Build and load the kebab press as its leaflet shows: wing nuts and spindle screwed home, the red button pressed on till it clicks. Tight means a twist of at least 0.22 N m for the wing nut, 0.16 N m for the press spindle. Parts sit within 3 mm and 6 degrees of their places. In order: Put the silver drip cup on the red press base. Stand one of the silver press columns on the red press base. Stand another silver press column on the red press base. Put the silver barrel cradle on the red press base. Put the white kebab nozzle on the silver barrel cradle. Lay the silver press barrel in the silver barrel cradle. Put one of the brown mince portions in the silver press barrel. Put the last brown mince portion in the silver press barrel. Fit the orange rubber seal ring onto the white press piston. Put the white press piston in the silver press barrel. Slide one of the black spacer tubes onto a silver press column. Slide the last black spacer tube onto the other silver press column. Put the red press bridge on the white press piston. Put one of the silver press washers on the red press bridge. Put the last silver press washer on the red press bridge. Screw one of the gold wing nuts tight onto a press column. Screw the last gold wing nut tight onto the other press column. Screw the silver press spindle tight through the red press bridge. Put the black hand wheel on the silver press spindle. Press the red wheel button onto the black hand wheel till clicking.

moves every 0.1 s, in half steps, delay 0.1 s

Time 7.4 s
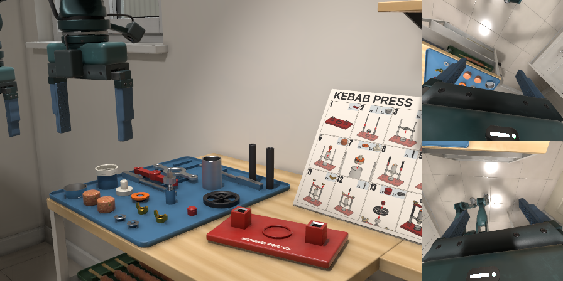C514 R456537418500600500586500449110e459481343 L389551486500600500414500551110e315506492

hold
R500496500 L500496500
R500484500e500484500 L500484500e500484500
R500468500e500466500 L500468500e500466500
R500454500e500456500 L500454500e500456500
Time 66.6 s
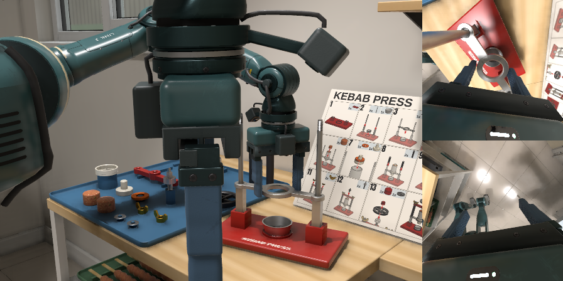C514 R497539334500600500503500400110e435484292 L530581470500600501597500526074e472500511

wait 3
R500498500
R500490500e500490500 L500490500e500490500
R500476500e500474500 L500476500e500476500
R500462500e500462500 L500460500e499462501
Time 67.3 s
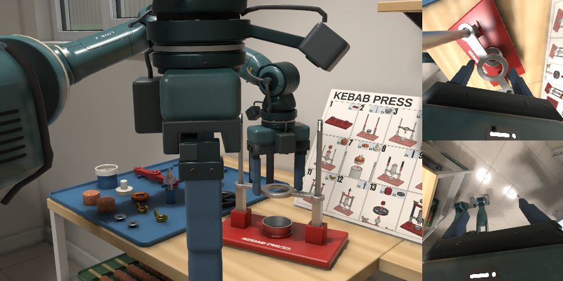C514 R497538334500600500503500400110e435484292 L530579470500600501597500526076e472499511

R500452500e500458500 L499452501e499456501
R500450500e499456501 L500450500e497454500
R500456500e499458501 L500456500e500458500
R500460500e500460500 L500460500e500460500
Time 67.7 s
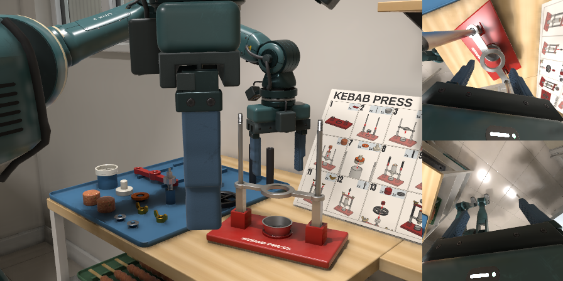C514 R497526333500600500503500400110e435472292 L530567470500600501597500525076e472488511

R500464500e501462499 L500464500e500462500
R500462500e500460500 L500462500e500460500
R500460500e500460500 L500460500e500460500
R500460500e500460500 L500460500e500460500
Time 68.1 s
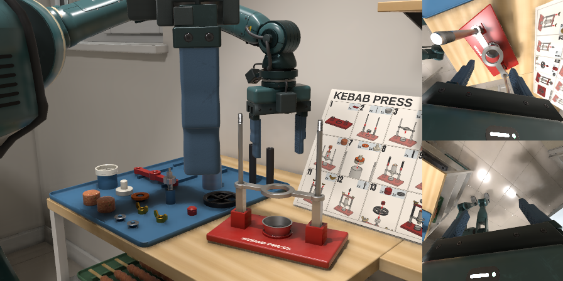C514 R497519333500600500503500400110e435466292 L530560470500600501597500526076e472481511

R500464500e501462499 L500464500e500462500
R500474500e501466499 L500474500e503468500
Re501480499 Le503482500
hold
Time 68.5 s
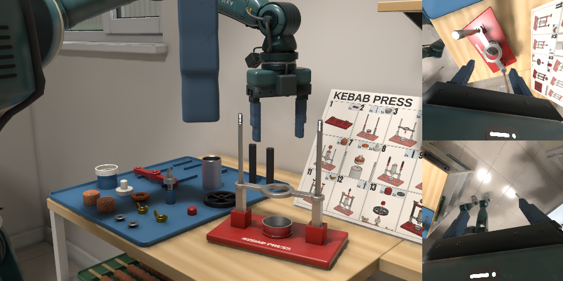C514 R497512334500600500503500400110e435457292 L530553470500600501597500526076e472473511

hold
hold
hold
L500484500
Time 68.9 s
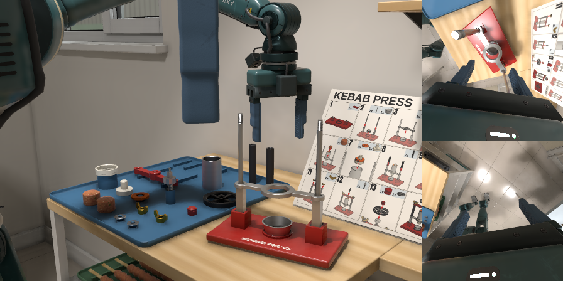C514 R497512334500600500503500400110e435457291 L530553470500600501597500526076e472473511

L500464500
L499436501
L495418506500502500500
L486420517e474472516
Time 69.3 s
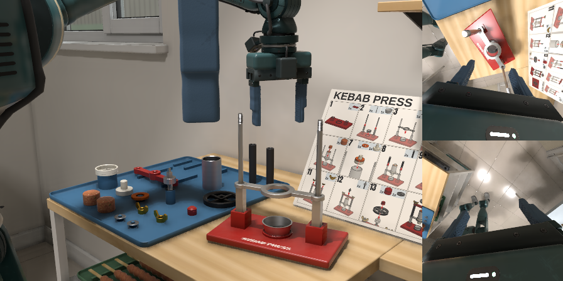C514 R497512334500600500503500400110e435457291 L530543470500600501597500525076e471469511

L477438530503504500500e467480526
L465468552506506500500e460490539
L454496569506508500503
L444522582508510500500
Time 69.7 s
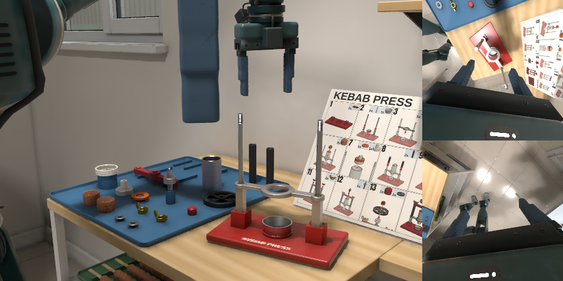C514 R497512333500600500503500400110e435457291 L523533481501600503598499521076e460465520

L438542592508510500500
L435548595508510500500e428536567
L435548595508512500503e425548564
L435548595508512500503
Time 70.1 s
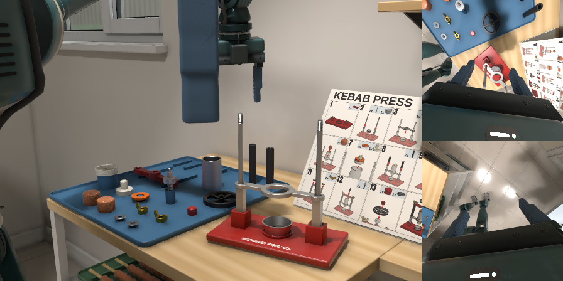C514 R497512334500600500503500400110e435457291 L509542502502600509599497512079e444472535

L433550597510510501495
L432548595510510501500
L429548595510510501500
L425550588510510501500
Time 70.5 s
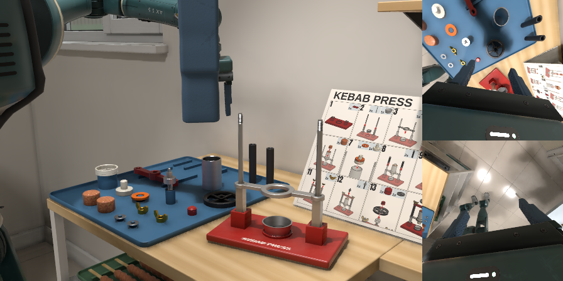C514 R497512333500600500503500400110e435457291 L494553522503599515600496504074e424486545

L419550586510510501500
L413550580510512501500e382632494
L406550573510510501500e386620472
L400548568511510502500e386596458
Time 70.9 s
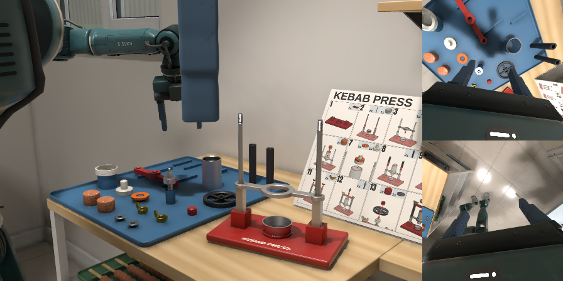C514 R497512334500600500503500400110e435457291 L475564540505598521600496494074e399513544

L397546560511510502500e387570448
L391546554511508502500e388558435
L387544547511508502500e393560418
L389542536510510504500e404560407
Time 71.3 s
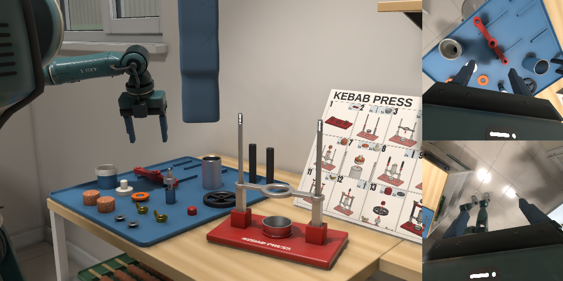C514 R497512334500600500503500400110e435457291 L452574551506596528599497487074e374529530

L392540527509508503500e418556398
L407532520506506503500e436542407
L425526512506506503500e457532421
L452526507e473520447
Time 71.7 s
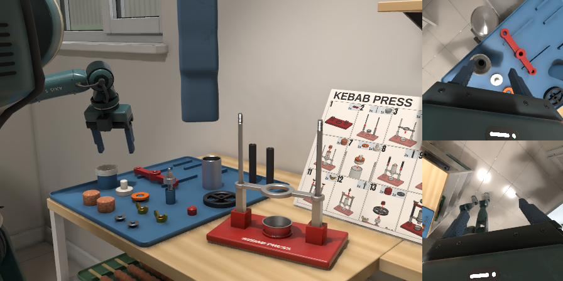C514 R497512333500600500503500400110e435457291 L434580555507595531598499481074e362537514

L475524504501502501500
L487518502
L494514500
L497510500
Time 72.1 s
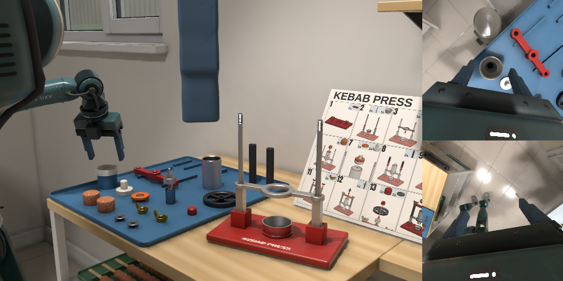C514 R497512334500600500503500400110e435457291 L429585556507594532598500479074e357539506

hold
L501502501
hold
hold
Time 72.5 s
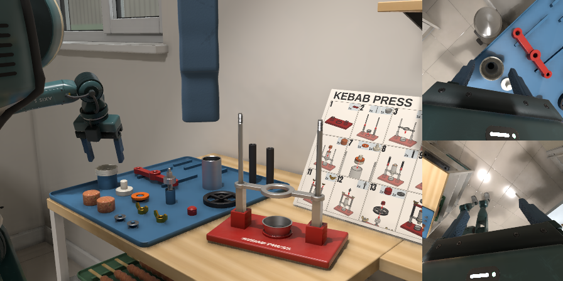C514 R497512334500600500503500400110e435457291 L429586556507594532598500480074e357539505

hold
L501508499503500500500
L501518499
L501524499500498500500
L500528500
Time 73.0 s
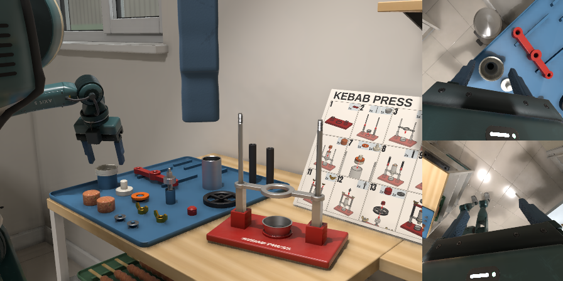C514 R497512333500600500503500400110e435457291 L429588556507594534598500480074e357540505

L500524500
L500514500
hold
L500502500
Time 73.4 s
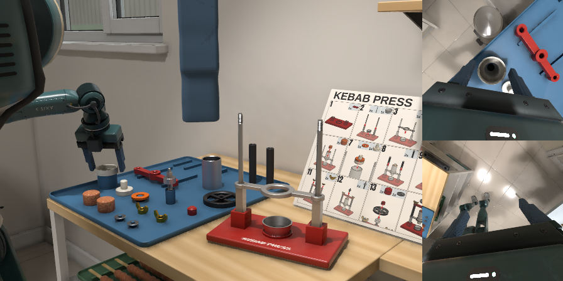C514 R497512334500600500503500400110e435457291 L429593556506594533598500480074e358542504

L500500500500500500475
hold
hold
hold
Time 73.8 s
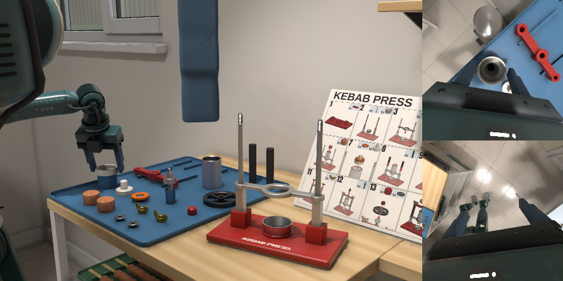C514 R497512334500600500503500400110e435457291 L429593556506594533598500480064e358542504

hold
hold
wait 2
L500486500
L500468500
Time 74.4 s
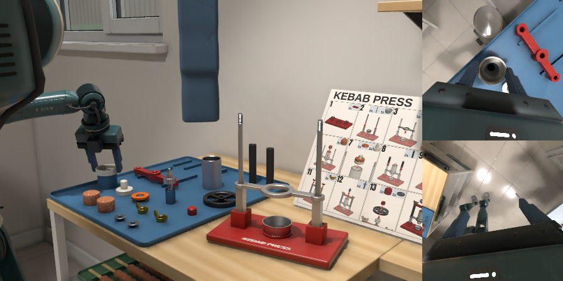C514 R497512334500600500503500400110e435457291 L429592556506594533598500481058e358541504

L500446500
L503432500
L519438504
L540456507500502500500
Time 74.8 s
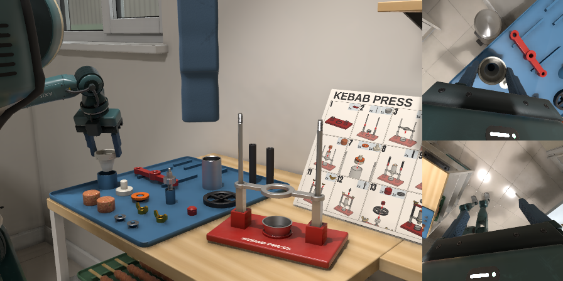C514 R497512333500600500503500400110e435457291 L430579556506594533598500480058e359539508

L570470514500504500500
L595478518500504500500
L611478522500504500500
L618476523499504499500
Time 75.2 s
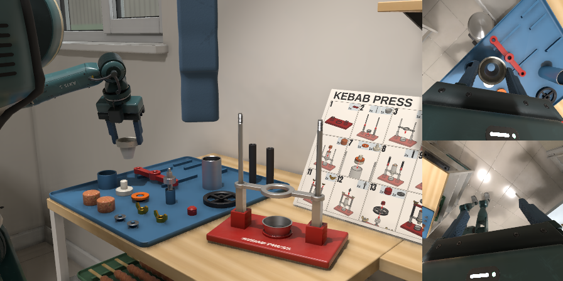C514 R497512334500600500503500400110e435457291 L449574560507594533597501478058e374538524

L622474522500506497500
L622472516501506499500e602450569
L622470505500506500500
L619470494499508499500
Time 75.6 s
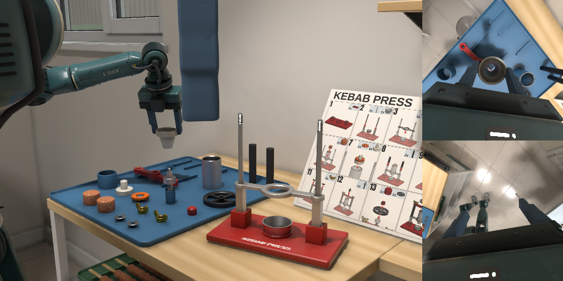C514 R497512334500600500503500400110e435457291 L472568563507594533597501475058e392532536

L593472486
L564478478500506497500
L552484474
L549484477499504499500e544476506
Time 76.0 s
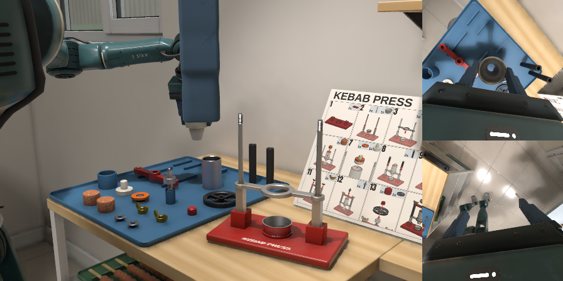C514 R497512334500600500503500400110e435457291 L490563560509594533596501471058e409517544

L552480472499504499500e551520493
L557476452499506499500e560548483
L560472439500508500500
L560466422500508500500
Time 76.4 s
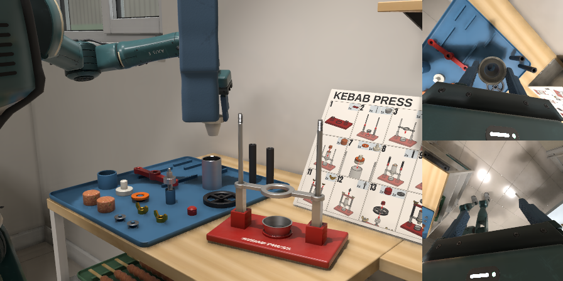C514 R497512334500600500503500400110e435457291 L501558553510594532595501468058e420519543

L558460406500508500500e574506479
L551458394501508499500e572480485
L541458387500508497500e567472484
L535460384499508499500e569470480
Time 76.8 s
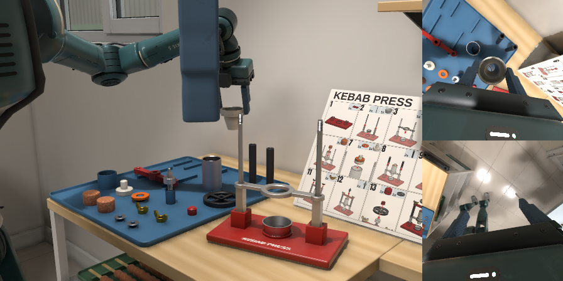C514 R497512334500600500503500400110e435457292 L513550532512594533593501463058e437521538

L533462386499508501500e574464474
L533464386499508501500e574462468
L535462384499508499500e573454464
L535468384499508499500e575444455
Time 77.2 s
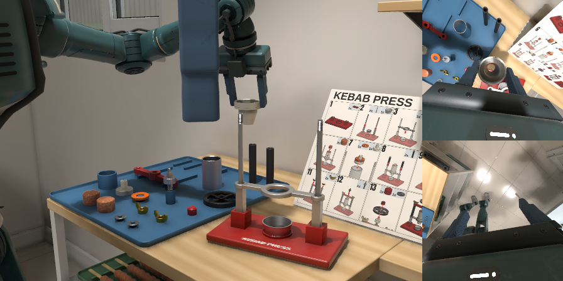C514 R497512334500600500503500400110e435457291 L520542506514594531590501457058e453514532

L533480386500508500500e571446448
L531502392500508500500e562454446
L527528404500508500500e551462449
L522556427e537480458
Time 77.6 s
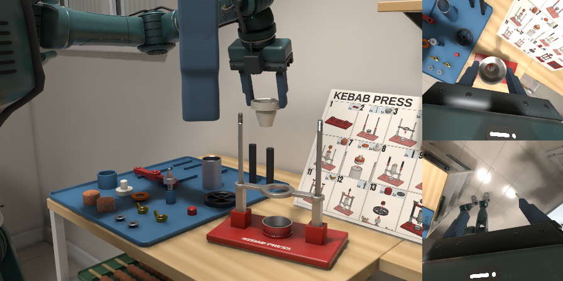C514 R497512333500600500503500400110e435456291 L527540482515594531588502452058e469503521

L518578446499504499500e525508468
L510582466
L505574483
L503556494
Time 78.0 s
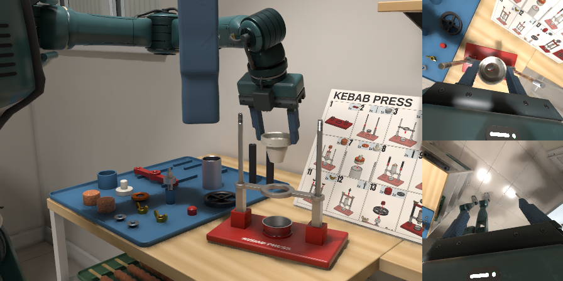C514 R497512333500600500503500400110e435457291 L530556472516594531587501450058e475503514

L500540497
L500526497
L500516500
L501508501
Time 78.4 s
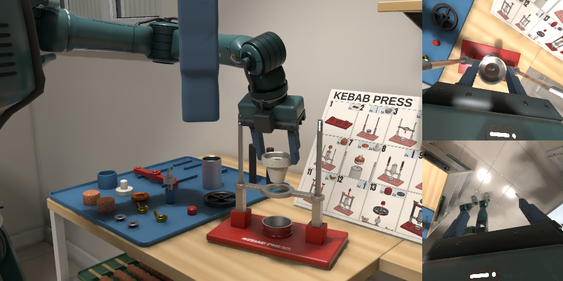C514 R497512334500600500503500400110e435457291 L530564471516594531587501450058e475508513

L500504500
L500504500
hold
hold
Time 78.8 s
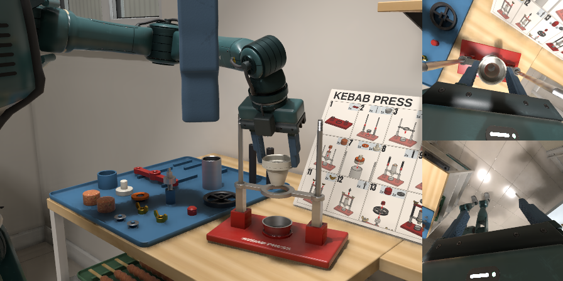C514 R497512334500600500503500400110e435457291 L531565472516594531587501450058e475508513

L499514501
L500528503
L500538503500500503500
L503540500
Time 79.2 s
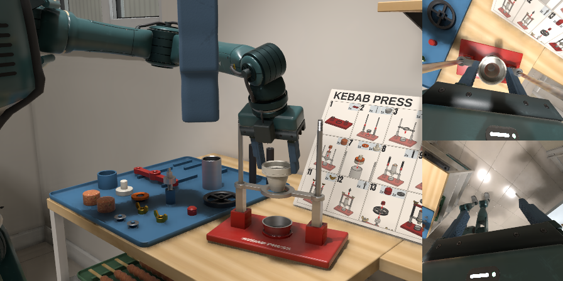C514 R497512334500600500503500400110e435457291 L530569472516594531587501450058e475510513

L500534500
L500522500
L500514500
L500512500
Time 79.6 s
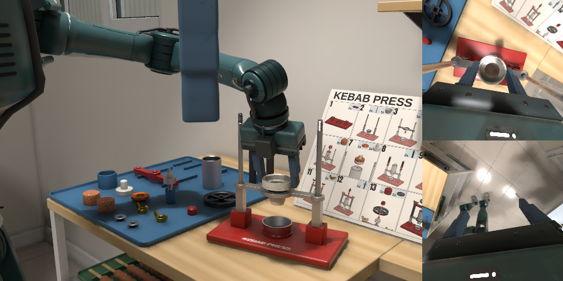C514 R497512334500600500503500400110e435457291 L531576472515594530587502450058e475513512

hold
L500502500
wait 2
L500500500500500500514
L500500500500500500512
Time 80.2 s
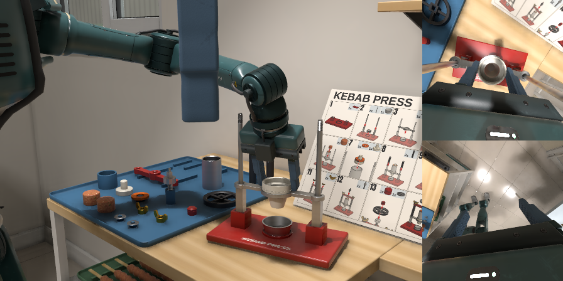C514 R497512334500600500503500400110e435457291 L531577472516594530587502450058e474514511

hold
L500500500
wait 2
L500486500
L500466500
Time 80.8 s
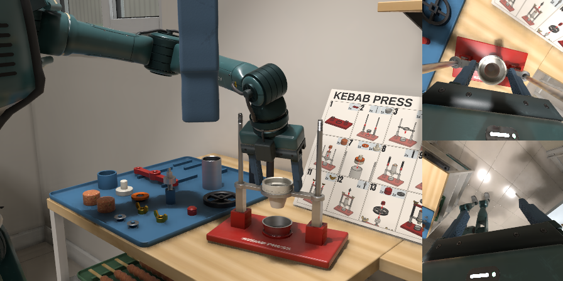C514 R497512334500600500503500400110e435457291 L531577472515594531587502450070e475513512

L499436501
L497412506
L495394514
L489390523500502500500e489448523
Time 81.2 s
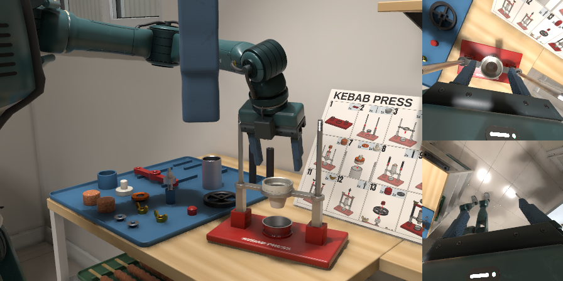C514 R497512333500600500503500400110e435457291 L530561473516594530587502450070e474506514

L481402540499504501500e476448537
L475424556
L470456573499504501500
L466482589497506503500
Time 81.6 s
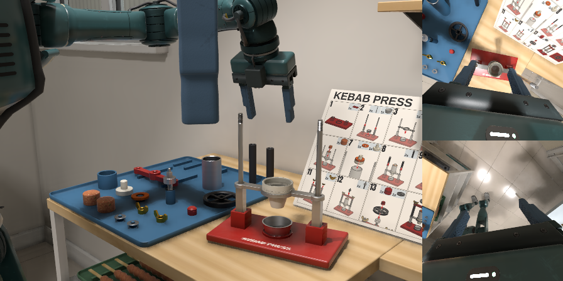C514 R497512333500600500503500400110e435457291 L527543481516594529586501448070e469498521

L460512600497506503500
L458534603497506503500
L458552600497506503500
L460560597499506501496
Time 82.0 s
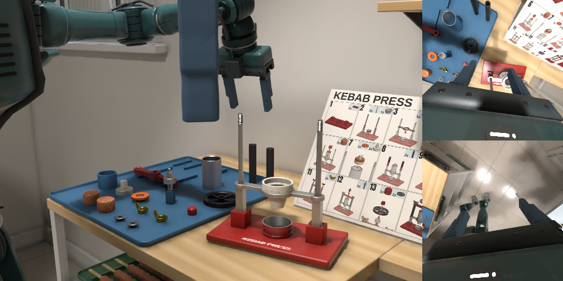C514 R497512334500600500503500400110e435457291 L518544502516595526583502444070e453499535

L462564596499506501500
L462564596496506502500
L462564596496506502500
L460564595499506501500
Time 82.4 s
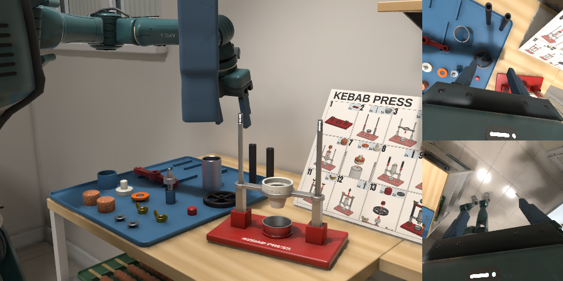C514 R497512333500600500503500400110e435457291 L510558523516596523580501440066e434501543

L462562590499506501500
L466558586497506500500
L471548572497504500500
L476538554499504501500
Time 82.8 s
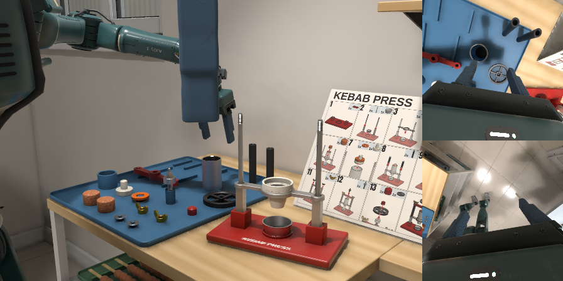C514 R497512333500600500503500400110e435457291 L501572543516597520577501437066e421501546

L487532534
L493526519
L497520506
L499512501
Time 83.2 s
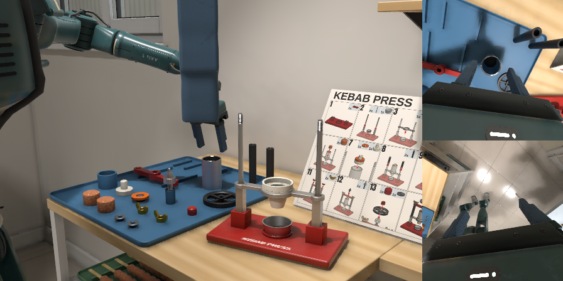C514 R497512334500600500503500400110e435457291 L497579551516597519576501435066e419501547

L500508500
hold
L500502500
L500502500
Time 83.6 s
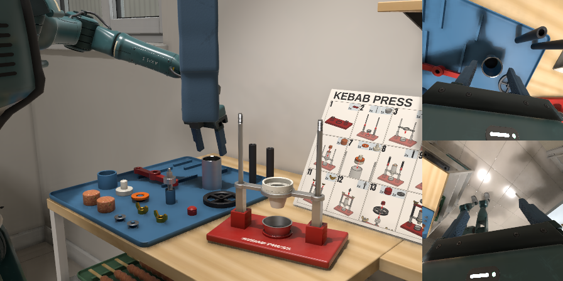C514 R497512334500600500503500400110e435457291 L497581552516597520576501435066e419501547

hold
hold
hold
L500510500
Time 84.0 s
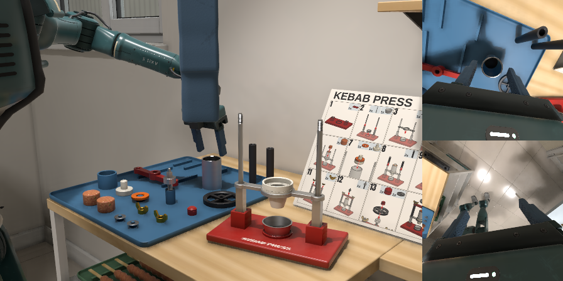C514 R497512334500600500503500400110e435457291 L497581552516597520576501435066e419501546

L500520500
L500532500
L503536500
L500528500
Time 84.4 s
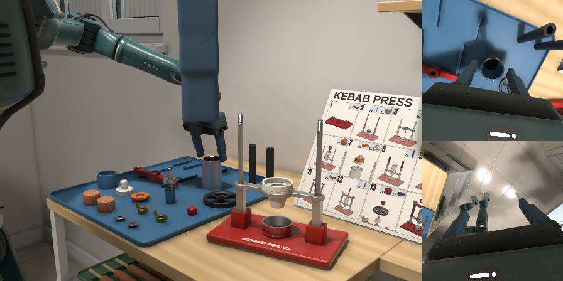C514 R497512334500600500503500400110e435457291 L497586552516597520576501435066e421502546

L500518500
hold
hold
hold
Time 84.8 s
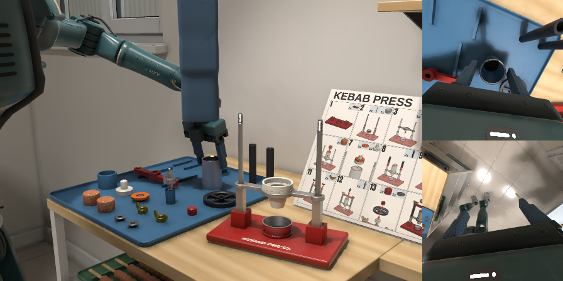C514 R497512334500600500503500400110e435457291 L498590552516597520576501435066e422503546

L500500500500500500475
hold
hold
hold
hold
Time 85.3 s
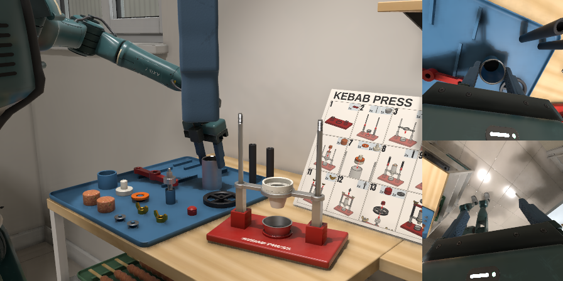C514 R497512333500600500503500400110e435457291 L498590552516597520576501435051e422503546

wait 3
L500486500
L499466499
L504434493
L508410483
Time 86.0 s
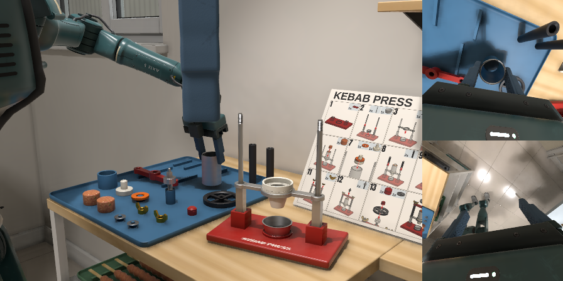C514 R497512334500600500503500400110e435457291 L498583551516597520576501435051e420502546

L517404461
L525414438500498500500
L534432414e538496497
L542446400500498500500e561496491
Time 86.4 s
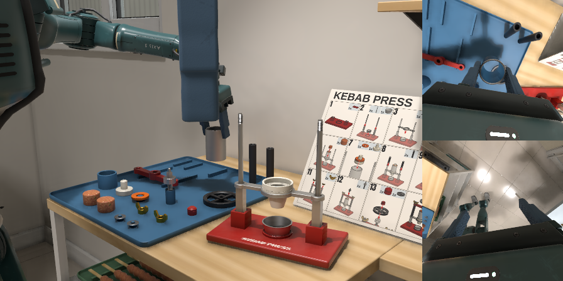C514 R497512334500600500503500400110e435457291 L502566541515597520577501436051e421500546

L546456393500496500500e572502485
L543462390
L543462390499498499500
L545460391499496499500
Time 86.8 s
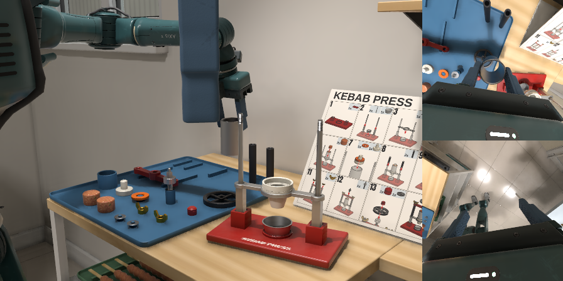C514 R497512334500600500503500400110e435457291 L511557517515597520578501438051e436501543

L543462390
L545462388500498500500
L545462391501498499500
L542468397501496499500e579488437
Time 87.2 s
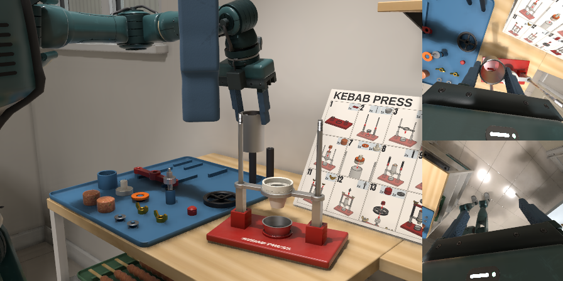C514 R497512334500600500503500400110e435457291 L521549493514597520580501439051e455501533

L536482410e566490439
L529500426499498499500e552500445
L521524446e534510461
L515540467
